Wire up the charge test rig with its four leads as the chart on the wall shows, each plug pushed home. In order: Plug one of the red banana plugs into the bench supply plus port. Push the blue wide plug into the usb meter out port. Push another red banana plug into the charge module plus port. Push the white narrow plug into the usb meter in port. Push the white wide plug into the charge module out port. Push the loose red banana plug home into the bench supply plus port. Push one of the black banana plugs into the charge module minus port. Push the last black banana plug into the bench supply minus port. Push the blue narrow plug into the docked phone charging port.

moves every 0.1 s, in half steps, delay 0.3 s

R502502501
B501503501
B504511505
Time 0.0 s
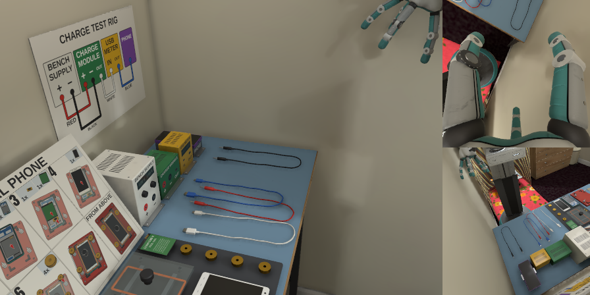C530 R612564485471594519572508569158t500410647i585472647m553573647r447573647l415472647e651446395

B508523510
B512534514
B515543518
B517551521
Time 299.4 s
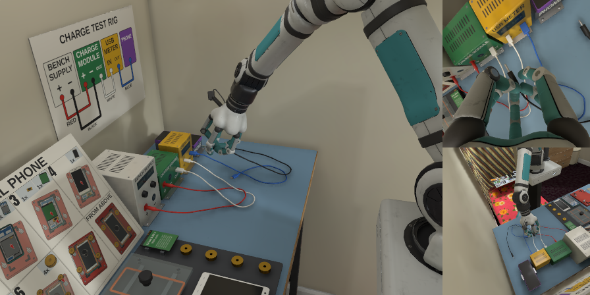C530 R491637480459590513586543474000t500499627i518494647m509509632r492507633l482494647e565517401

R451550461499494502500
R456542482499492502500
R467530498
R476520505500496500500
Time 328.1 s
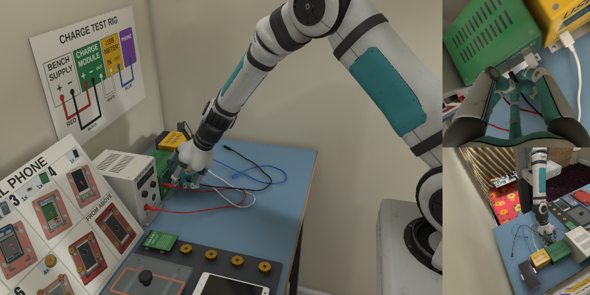C530 R467654469451586515582551474000t500499627i517495647m509509632r491507633l483498646e551526402

R496504499505502516500l497495501
R494502501505502514500l500505499
Rl503509498
Rl504508498
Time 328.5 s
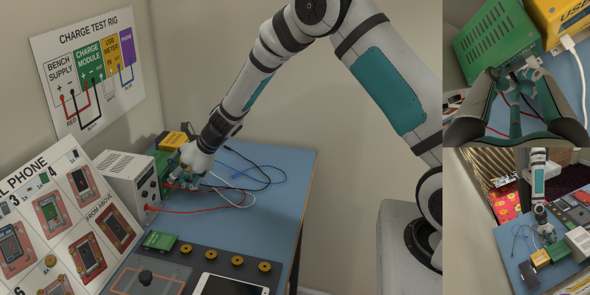C530 R466654470443580519576560474001t500499627i517495647m509509632r491508633l479485649e551526403

Rl504506497
hold
hold
R491500498
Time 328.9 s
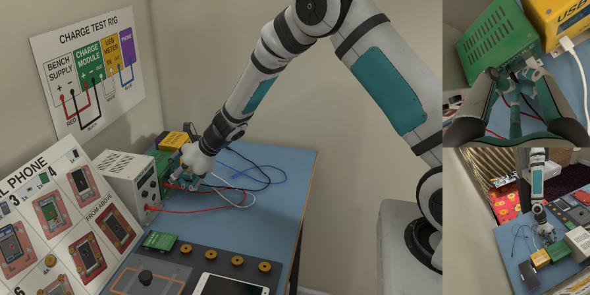C530 R466654470440577521573563475001t500500627i517495647m509509632r491508633l482493648e552526403

R487500500
R484500501l499499501
R484500501
hold
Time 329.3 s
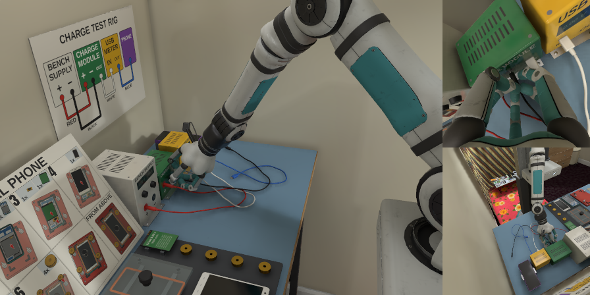C530 R465654470440577521573563475002t500500626i517495647m509510632r491509633l484496645e551526403

Rt500499502
hold
Rt500498502m495494495
R497502498
R501502496
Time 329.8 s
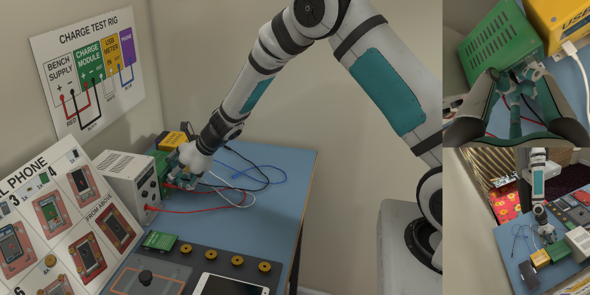C530 R464653471440577521573563475003t500501625i517495647m509511632r490509634l483495646e551527404

R505502494
R510502493
R512504491
hold
hold
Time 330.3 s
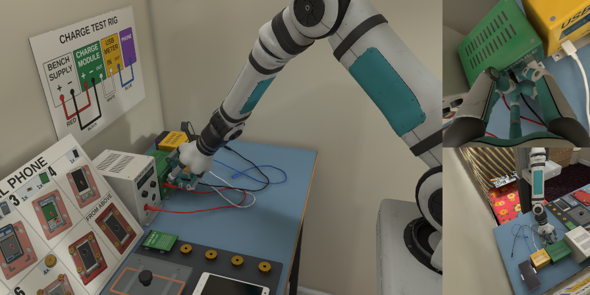C530 R464653471440577521573564475001t500500625i517495647m509510632r490508634l483495646e551527404

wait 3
R506502495
hold
hold
Ri506498500m505507499r495507499l494498500
Rm506511503r495510502
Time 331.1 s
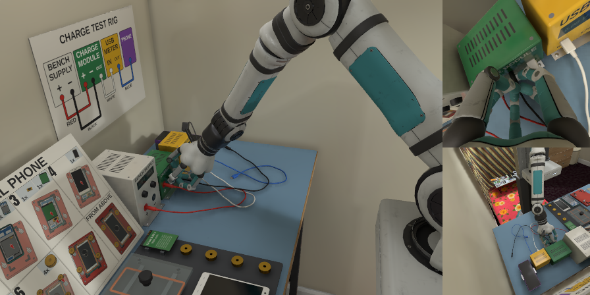C530 R465653471440577521573564475001t500499626i517495647m509508632r491507634l483495646e551526403

Rm508516509r493515507l495498500
Ri506498500m508514508r491516508l496498501
Ri507498500m506508506r493511507l495498501
Ri509499501m503503503r496505503l493498502
Ri509500502r499501501l493498502
